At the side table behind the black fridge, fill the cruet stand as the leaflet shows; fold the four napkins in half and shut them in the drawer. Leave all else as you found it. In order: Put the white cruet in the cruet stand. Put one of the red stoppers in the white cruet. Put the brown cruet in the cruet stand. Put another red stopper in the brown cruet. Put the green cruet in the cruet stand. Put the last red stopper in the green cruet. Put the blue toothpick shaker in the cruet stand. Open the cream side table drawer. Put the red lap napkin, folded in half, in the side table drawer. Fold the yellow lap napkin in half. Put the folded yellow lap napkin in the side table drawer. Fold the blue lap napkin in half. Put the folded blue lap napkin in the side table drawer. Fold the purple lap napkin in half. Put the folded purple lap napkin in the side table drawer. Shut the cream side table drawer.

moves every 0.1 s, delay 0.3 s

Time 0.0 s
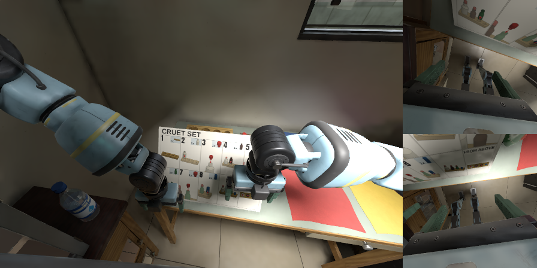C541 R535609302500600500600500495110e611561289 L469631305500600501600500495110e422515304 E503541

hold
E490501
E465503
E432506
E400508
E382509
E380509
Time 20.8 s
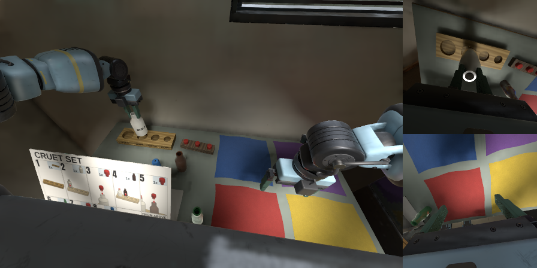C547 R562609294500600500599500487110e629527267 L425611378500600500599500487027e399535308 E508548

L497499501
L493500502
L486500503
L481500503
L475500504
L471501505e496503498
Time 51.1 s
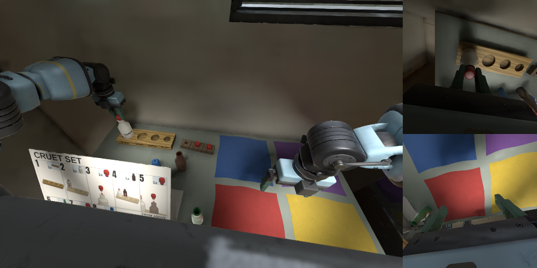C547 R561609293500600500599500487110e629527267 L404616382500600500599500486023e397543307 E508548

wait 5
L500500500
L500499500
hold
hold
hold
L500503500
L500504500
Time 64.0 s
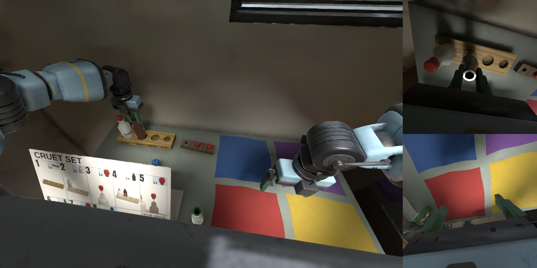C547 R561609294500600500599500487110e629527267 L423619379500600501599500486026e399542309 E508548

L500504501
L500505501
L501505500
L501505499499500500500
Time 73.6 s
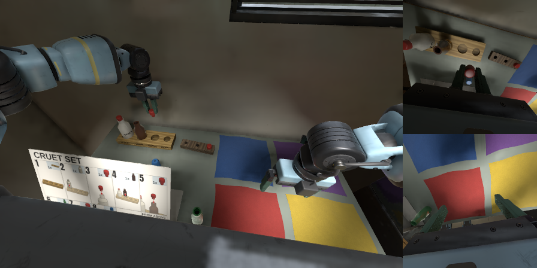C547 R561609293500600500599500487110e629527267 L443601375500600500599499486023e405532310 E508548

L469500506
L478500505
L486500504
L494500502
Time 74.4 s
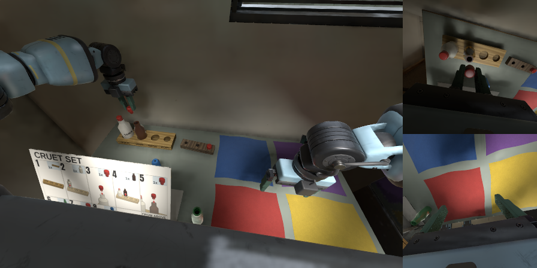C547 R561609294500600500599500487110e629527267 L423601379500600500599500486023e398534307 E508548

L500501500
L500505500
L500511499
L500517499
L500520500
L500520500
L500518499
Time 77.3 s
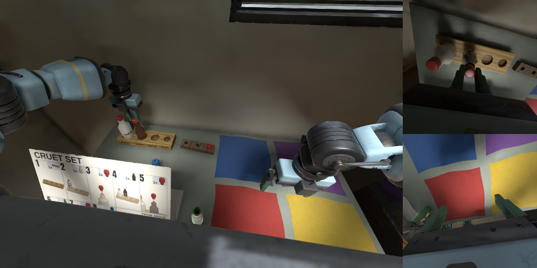C547 R561609294500600500599500487110e629527267 L423617379500600500599500486023e399542308 E508548

L500504500
L500504500
L500506500
L500507500
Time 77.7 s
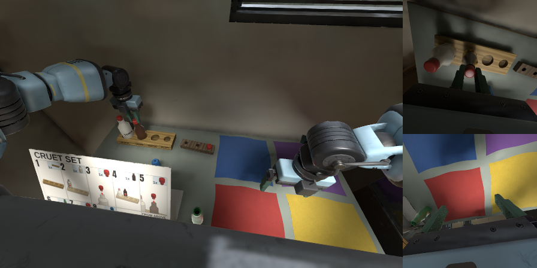C547 R561609294500600500599500487110e629527267 L423619379500600500599500486023e399543309 E508548

L500509500
L500510500
L500501500
hold
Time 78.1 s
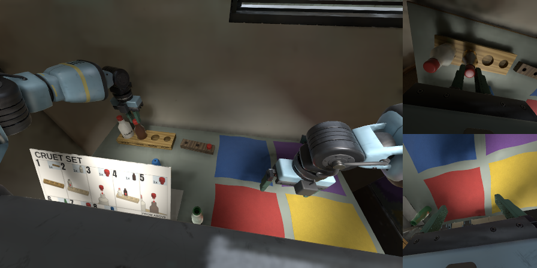C547 R561610294500600500599500487110e629527267 L423619380500600500599500486023e399543309 E508548

hold
hold
hold
hold
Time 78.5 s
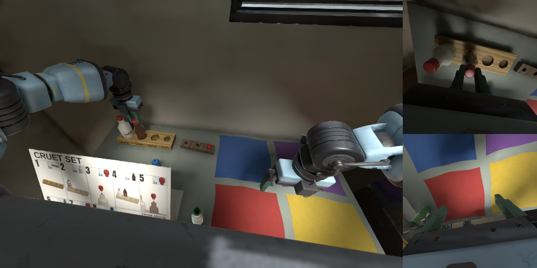C547 R561609293500600500599500487110e629527267 L423619379500600500599500486023e399543309 E508548

L500501499499500500521
hold
hold
hold
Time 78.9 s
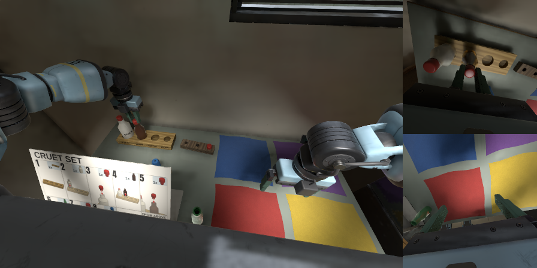C547 R561609294500600500599500487110e629527267 L423619379500600500599500486029e399543309 E508548

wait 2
L500495500
L500488500
L500479501
L501473500
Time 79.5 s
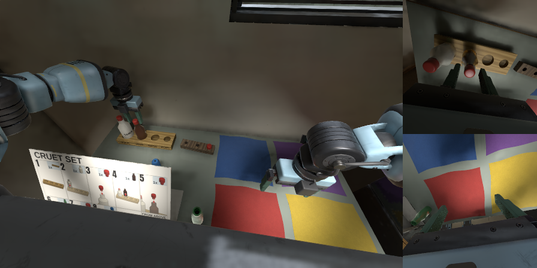C547 R561609294500600500599500487110e629527267 L423619379500600499599500486044e399543309 E508548

L506467495500501500500
L514465490500504500500e496479496
L524474484499507501500
L533486477498509501500
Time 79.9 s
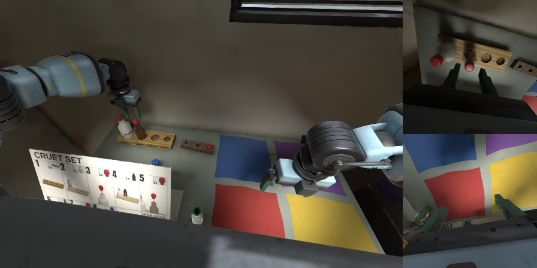C547 R561609294500600500599500487110e629527267 L423609379500600500599500486044e397538307 E508548

L536493475497510501500
L536492475498510501500
R500500500 L537492475498510501500e509489503
L537493474497510501500
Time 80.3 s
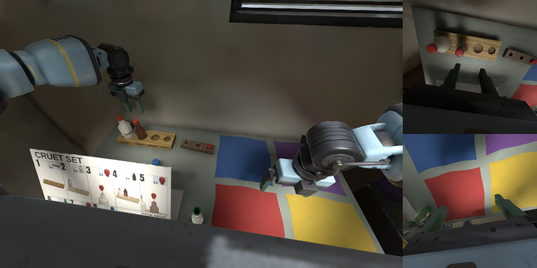C547 R561610294500600500599500487110e629527267 L435600371499600498597500475044e397532307 E508548

L537493475497510501500
L537494475498511501500
L536493475498511501500
L536493475497510501500e519491506
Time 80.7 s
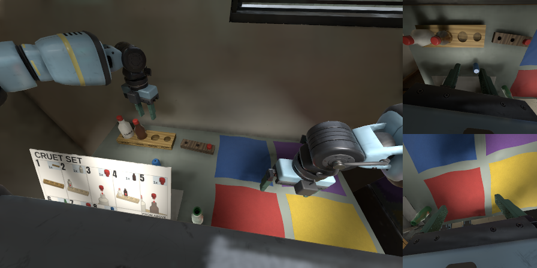C547 R561610294500600500599500487110e629527267 L451596360497600495592501461044e402528308 E508548

L536493475497510501500
L536493475498510501500
L536493475498510501500
L535494474497510501500
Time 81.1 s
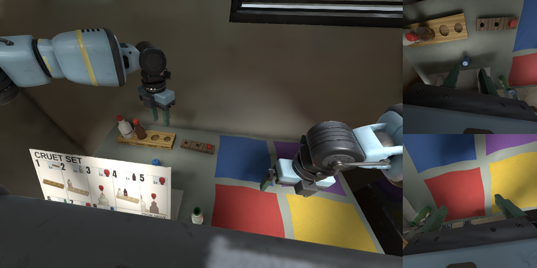C547 R562610294500600500599500487110e629527267 L468593349494600492585501447044e410525311 E508548

L531496471497512502500e525494505
L526499468498513502500e522493503
L521502466498514503500e520496503
L517504464497515504500e520498503
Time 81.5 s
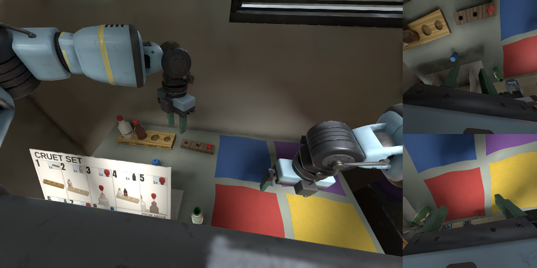C547 R561610294500600500599500487110e629527267 L483590338491599490575501434044e420523313 E508548

L516505463497515504500e520497502
L516503464497515504500
L515505463497515504500
L515505463497515504500
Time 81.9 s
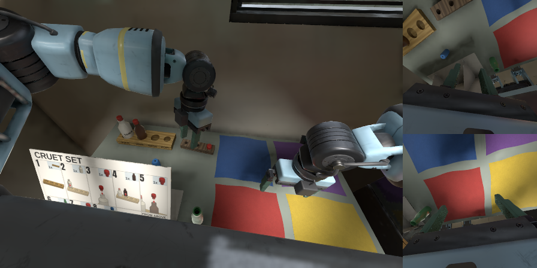C547 R561610293500600500599500487110e629527267 L493591323483598490559501419044e429521314 E508548

L513506464497515504500
L510509465497515504500
L503516466498514504500e521503500
L495522468499512503500
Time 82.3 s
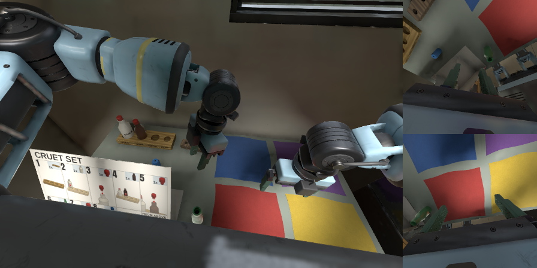C547 R562610294500600500599500487110e629527267 L500593307475596491538501408044e440522315 E508548

L489528470500510502500
L487531474499508502505
L491531484499505501500
L497529493
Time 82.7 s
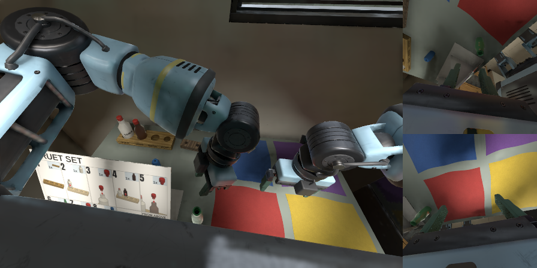C547 R561610294500600500599500487110e629527267 L500601292468595494519501402044e448525315 E508548

L499522498
L500515500
L500508500
L500502500
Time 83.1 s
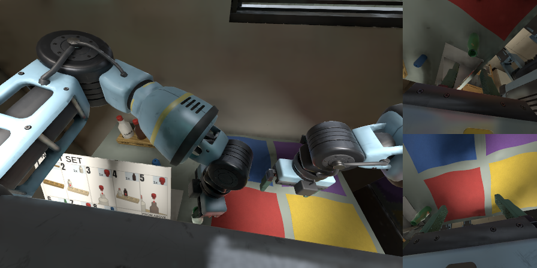C547 R561610294500600500599500487110e629527267 L497614286466594496513500401049e451532317 E508548

hold
hold
Le504490498
L500500500e509479495
Le513473492
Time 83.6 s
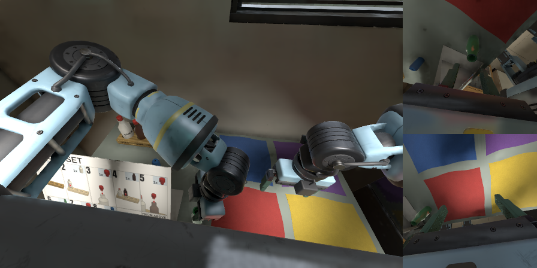C547 R561610294500600500599500487110e629527267 L497617286466594496513500401049e451534317 E508548

Le514473490
Le513475490
hold
Le504495497
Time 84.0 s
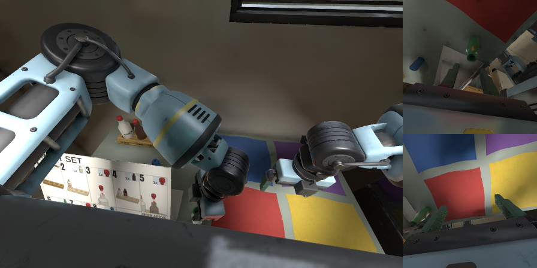C547 R561610294500600500599500487110e629527267 L497617286466594496513500401049e456523314 E508548

hold
L500500500
hold
hold
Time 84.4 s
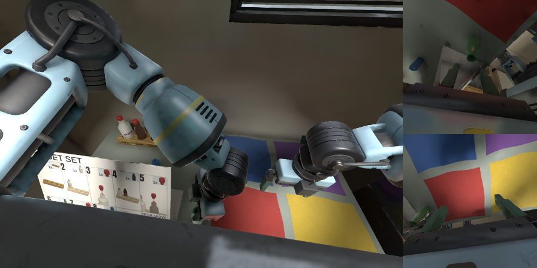C547 R561610294500600500599500487110e629527267 L497617286466594496513500401049e459519312 E508548

L500503500
L501506500
L502513499
L502519499500500501496
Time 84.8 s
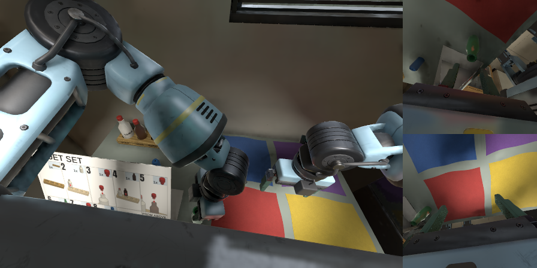C547 R562610294500600500599500487110e629527267 L497618286467594496513500401049e459520312 E508548

L501522499
L501522499
L500518500
L500513500
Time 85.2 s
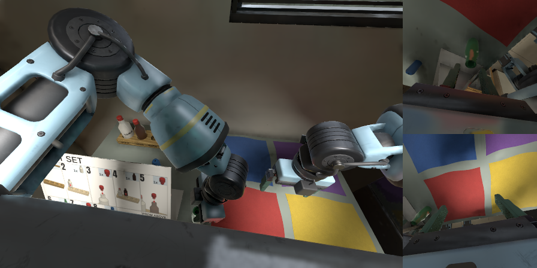C547 R561610294500600500599500487110e629527267 L498625285466594496513500401045e462525313 E508548

L501507500
hold
L500500500
hold
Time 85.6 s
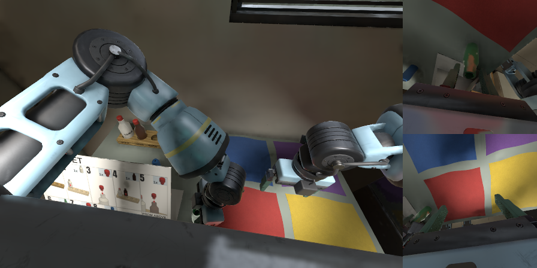C547 R562610294500600500599500487110e629527267 L498631285466594496513500401045e464530313 E508548

L499500500500500500495
hold
L500500500500500500495
L500499500500500500495
L500499500500500500495e501497499
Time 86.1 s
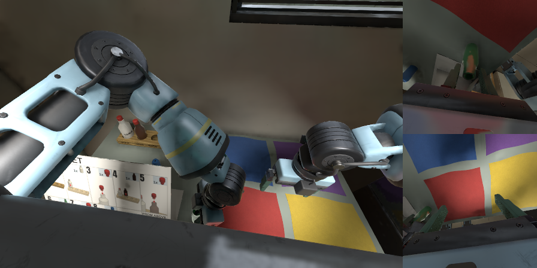C547 R562610294500600500599500487110e629527267 L498631285466594496512500401040e464530313 E508548

L500500500500500500495e502497499
L500501500500500500495
L500500500500500500495
L500500500500500500495
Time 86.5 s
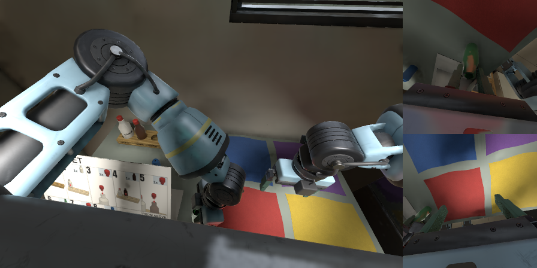C547 R562610294500600500599500487110e629527267 L498631285466594496512500401030e464529313 E508548

hold
L501500500500500500495
hold
hold
L500494500499500500504
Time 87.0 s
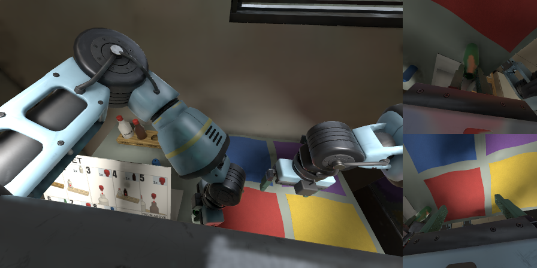C547 R561610294500600500599500487110e629527267 L498631285466594496512500401026e464529313 E508548

L500488500
L501480500
L501472500
L502463501e489474496
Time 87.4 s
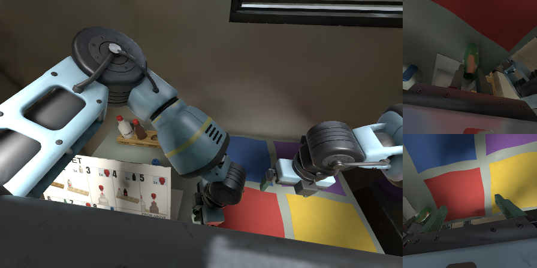C547 R561610294500600500599500487110e629527267 L498629285466594495512500401026e463527313 E508548

L502459504500500500500e487472495
L504461513e484476496
L505466523
L507475534
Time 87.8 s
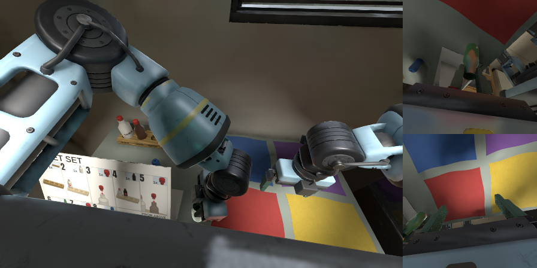C547 R561610294500600500599500487110e629527267 L499614286466594495513500401026e459517311 E508548

L507485540500500500500
L507488542e493501502
L505489543e495500501
L501492543e495503502
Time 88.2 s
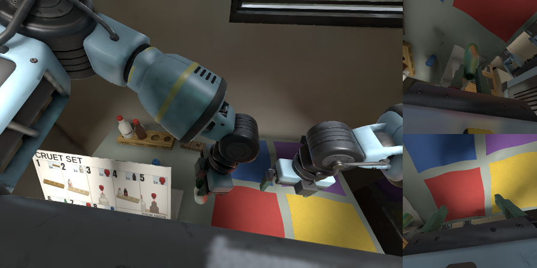C547 R562610294500600500599500487110e629527267 L501602300466594495513499401026e453514311 E508548

L496496544e493505503
L490501543e491507504
L486504542500500499500e489509505
L483505540e488510505
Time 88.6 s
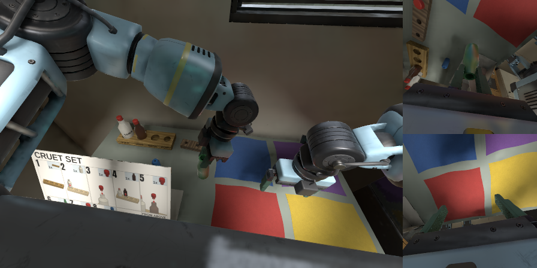C547 R561610294500600500599500487110e629527267 L501599319466594495513499401026e450515312 E508548

L482506540e490510504
L482506540e493511504
L482506540e495512504
L481507539e496513504
